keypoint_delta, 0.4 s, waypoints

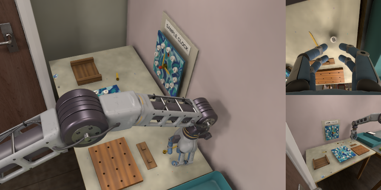R 191 868 507, -14 99 -3, 25 1 -97, 29, tips 18 -22 146, 18 23 146, -18 22 147, -18 -22 147. Base. Camera 1723, 5 73 68, 100 -7 0

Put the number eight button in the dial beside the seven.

R505532500502501495500501503t500500501i500500500m500500500r500500500 B500500500
